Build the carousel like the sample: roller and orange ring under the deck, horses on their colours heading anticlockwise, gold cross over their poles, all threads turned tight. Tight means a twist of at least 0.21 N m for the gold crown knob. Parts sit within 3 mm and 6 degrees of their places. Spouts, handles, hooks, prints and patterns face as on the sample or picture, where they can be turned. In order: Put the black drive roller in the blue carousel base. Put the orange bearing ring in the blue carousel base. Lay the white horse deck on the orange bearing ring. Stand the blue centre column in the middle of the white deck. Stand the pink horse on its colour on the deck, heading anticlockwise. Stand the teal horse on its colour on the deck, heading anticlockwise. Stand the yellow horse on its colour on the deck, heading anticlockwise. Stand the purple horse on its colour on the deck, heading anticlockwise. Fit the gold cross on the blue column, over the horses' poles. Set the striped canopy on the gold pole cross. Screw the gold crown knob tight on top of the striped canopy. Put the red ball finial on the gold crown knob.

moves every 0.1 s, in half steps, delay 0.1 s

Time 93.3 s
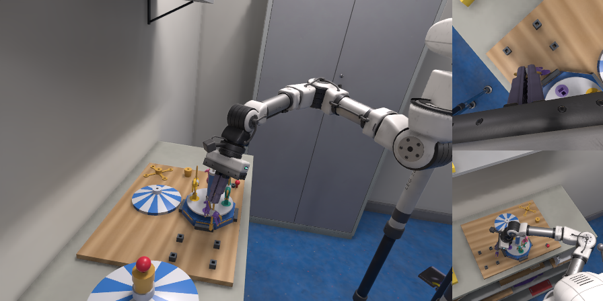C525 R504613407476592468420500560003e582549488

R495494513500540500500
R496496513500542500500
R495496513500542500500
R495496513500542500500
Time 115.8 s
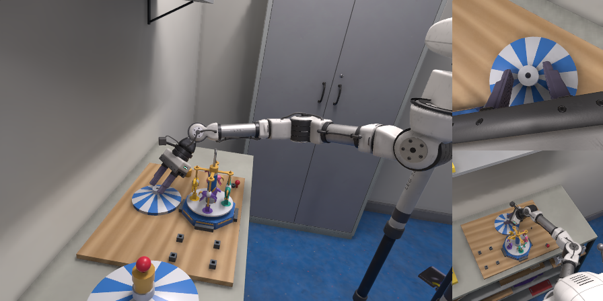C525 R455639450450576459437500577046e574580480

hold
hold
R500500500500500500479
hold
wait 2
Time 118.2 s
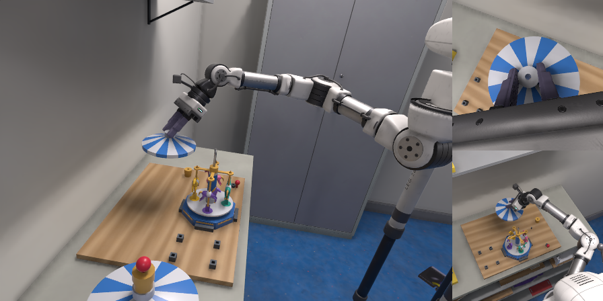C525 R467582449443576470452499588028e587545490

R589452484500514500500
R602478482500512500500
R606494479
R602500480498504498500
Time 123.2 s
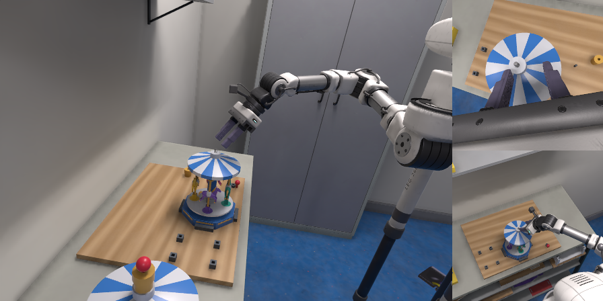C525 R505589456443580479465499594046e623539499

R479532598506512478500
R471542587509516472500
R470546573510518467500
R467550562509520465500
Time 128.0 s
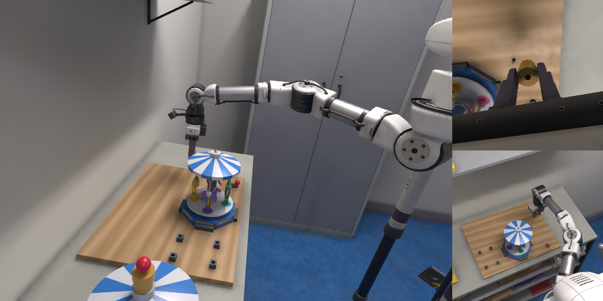C525 R482616488500600500499500600030e571547480

R525406444
R528414435
R532424426
R536434417
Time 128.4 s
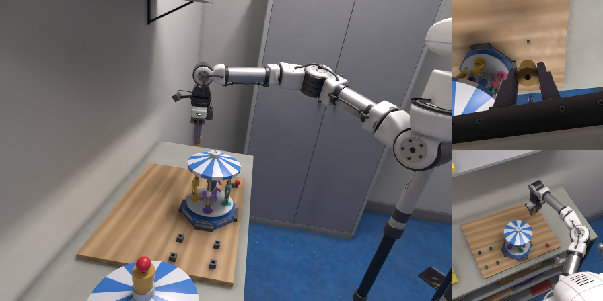C525 R487600478500600500499500600030e577534481

R540446413
R540454406500498498500e521476504
R543462408e516490507
R539470411e510508510
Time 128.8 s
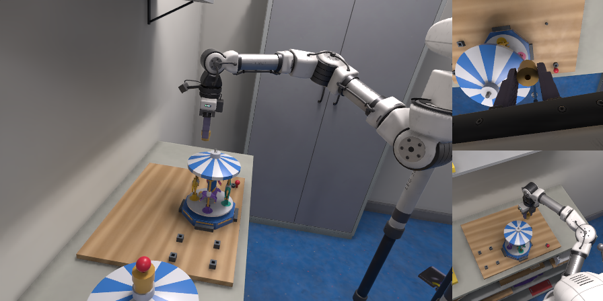C525 R495589460500600501498499600030e582528482

R536480424e507506507
R528490437e502502502
R518502458
R509512476
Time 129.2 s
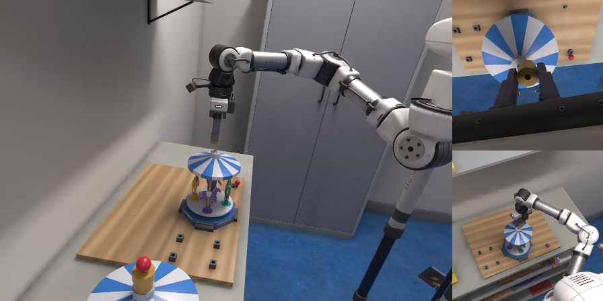C525 R501585446501600501498499600030e583528483

R504514491
hold
hold
hold
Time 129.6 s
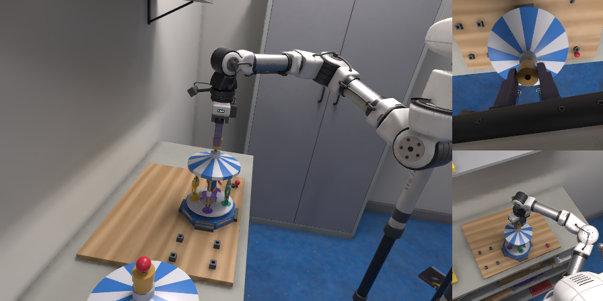C525 R502587444501600501498499600030e583529483

R498502500
R498506500
R498508500
R498510500498500502500
R498510500
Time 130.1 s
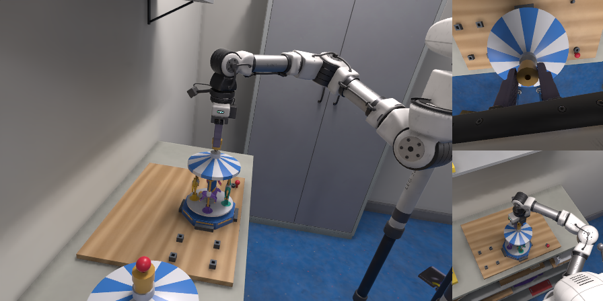C525 R502588444501600501498499600030e583530483

R500510502
R500510500
R500510500
R500508498
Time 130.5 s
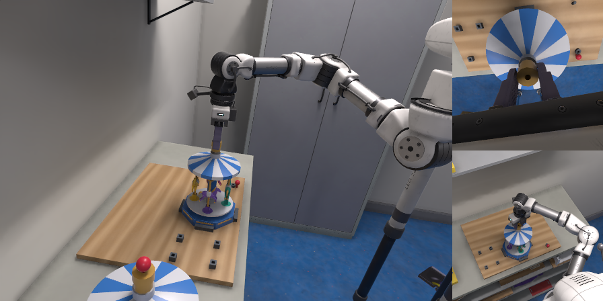C525 R502590444500600500498500600030e583531484

hold
R500500500
hold
hold
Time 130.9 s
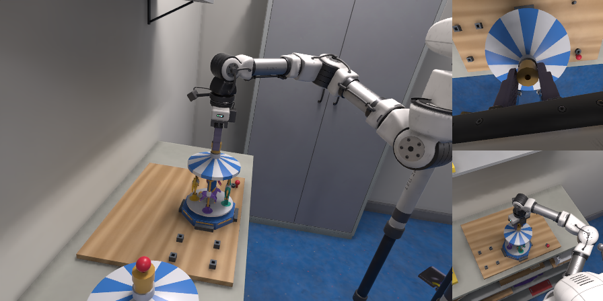C525 R502590444500600500498500600030e583531484

hold
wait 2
R500500500500458500500
R500500500500416500500
R500500500500394500500
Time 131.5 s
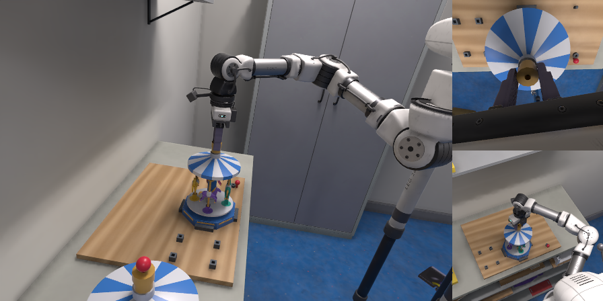C525 R502590444500600500475500597031e583532484

R500500500500384500500
R502500502502382500500
R500500502502382500500
R500500502502382500500
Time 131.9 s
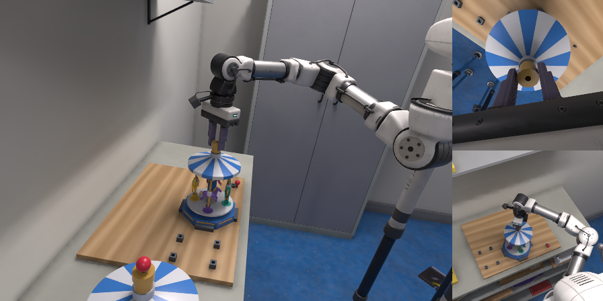C525 R502590443500600499416500554031e582537485

R500500502502382500500
R500500500502380500500
R500502502502382500504
R498500500500382502500
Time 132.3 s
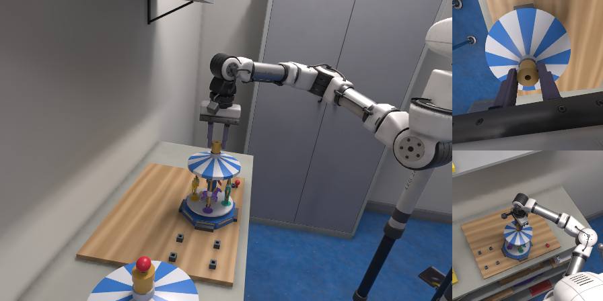C525 R502590444501600500402501483031e581540486

R498500500500382502500
R498500500500382500500
R498500500502382502500
R500500500500380502500
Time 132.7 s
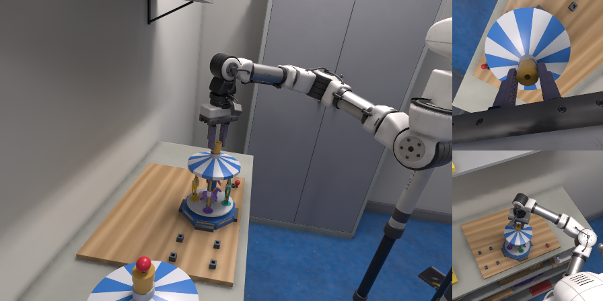C525 R502590444501600500440500420031e580543486

R500500498500382500500
R502500498500378498500
R500500500500384500500
R500500500500416500500
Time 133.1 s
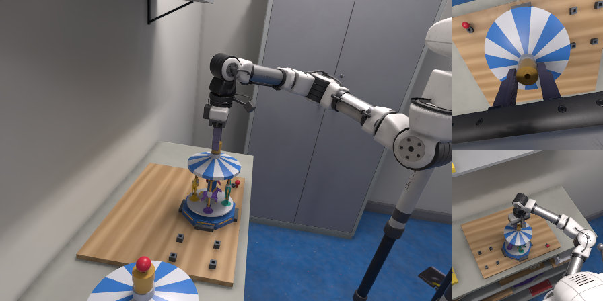C525 R502590444500600500518500402031e580546486

R500500500502462500500
R502502500502524500500
R502502500500574500500
R500502502500608500500
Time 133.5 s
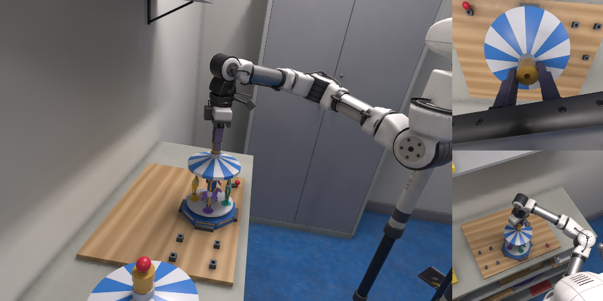C525 R502590444500600500493500400030e580545486

R500502500500618500500
R500502500500620500500
R502502500500618500500
R500502500500618500500
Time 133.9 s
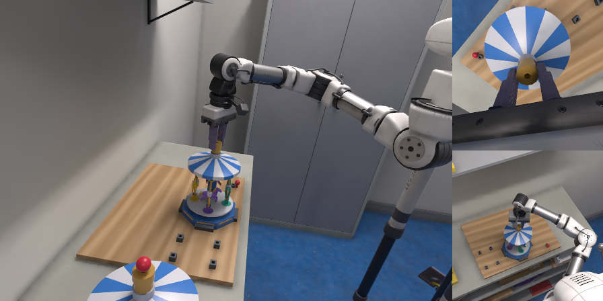C525 R502590444500600500422500437030e581542486

R500502498500618500500
R500502498500618500500
R500502498500618500500
R498502498500618502500
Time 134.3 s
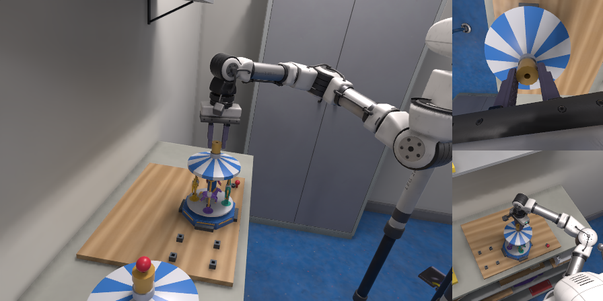C525 R502590444501600500400501504030e581539485

R498502498500618502500
R498502498498618502500e506484499
R498502498498618502500
R498502498500618502500
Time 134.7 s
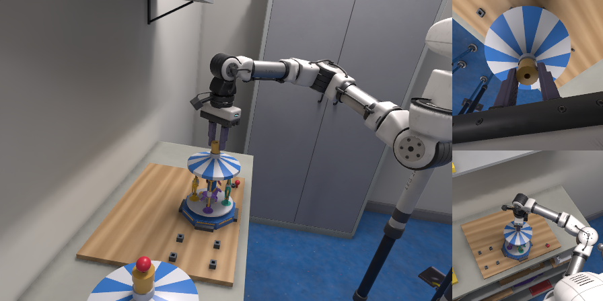C525 R502590444501600500435500576030e582535485

R496502499500618502500
R496502499500618502500
R496502501500618502500
R496502501500618502500
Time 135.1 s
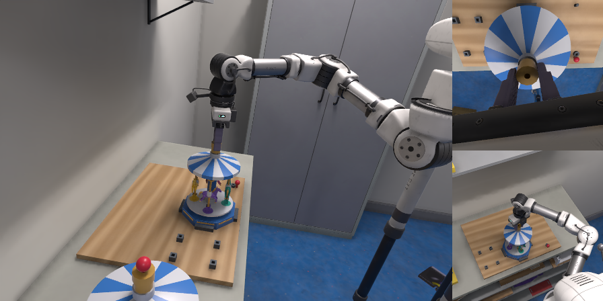C525 R502590444501600500511500599030e582530483

R496502501500618502500e502502502
R496502501500618502500e501508504
R496502501500618502500
R496502501500618502500e500502502
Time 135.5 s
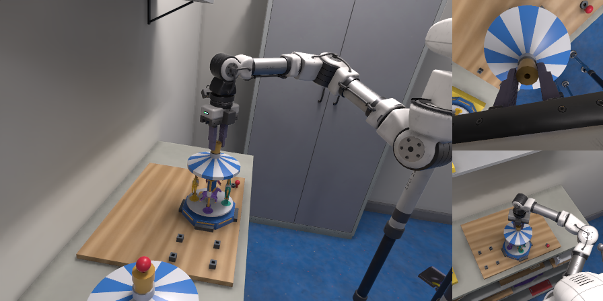C525 R502591443501600500580499560030e583529483

R496502503500618502500e500506502
R496502503500618502500
R496500503500618502500e500504502
R498500502502618502500
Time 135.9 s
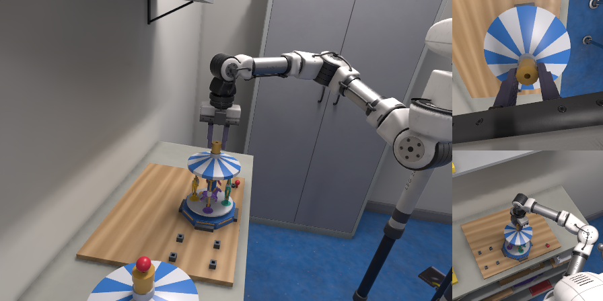C525 R502591443501600500596499473030e583529483

R498500502500618502510e502494500
R498500502500582502500
R500500502500540500500
hold
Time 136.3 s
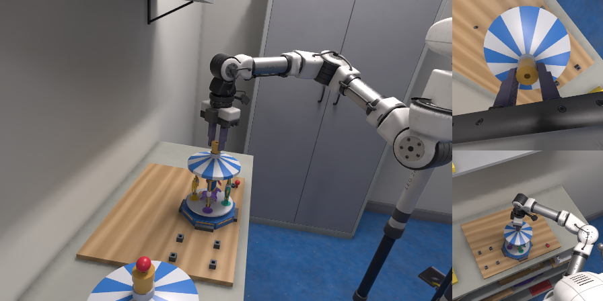C525 R502591444501600500573499432030e583528483

hold
R500500500
hold
hold
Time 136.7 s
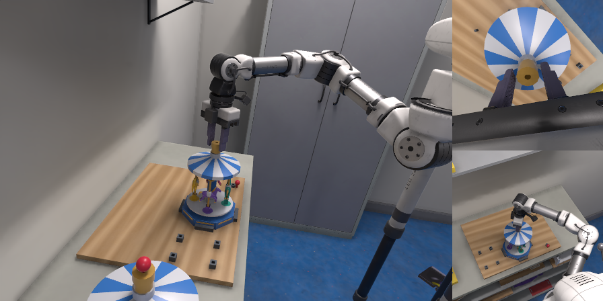C525 R502591444501600500573499431040e583528483

hold
hold
R500500500500456500500
R500500500500410500500
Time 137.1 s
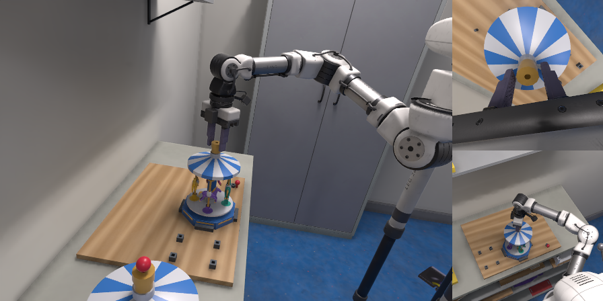C525 R502591444501600500579499438040e583528483

R500500500500384500500
R500500500500382502500
R502500500502382500500
R500500500502384500500
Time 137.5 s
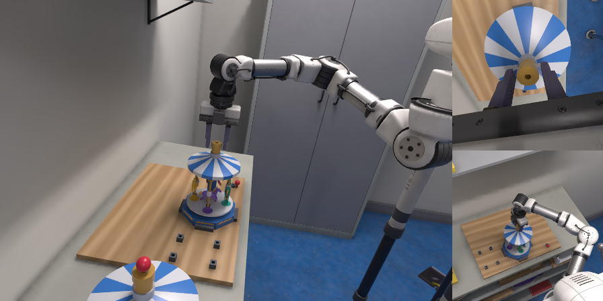C525 R502591444500600500597499525040e582533484

R500502500500384500500
R500502502500382500500
R500500502500382500500e497530507
R500500500500382500500
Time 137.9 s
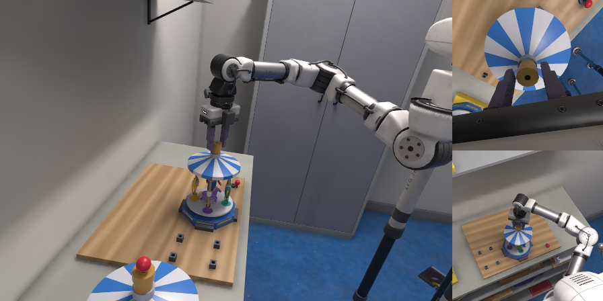C525 R502591444500600500557500582040e582538485

R500500500500382500500
R500500500502382500500
R500500500500384500500
R500502500500384500500
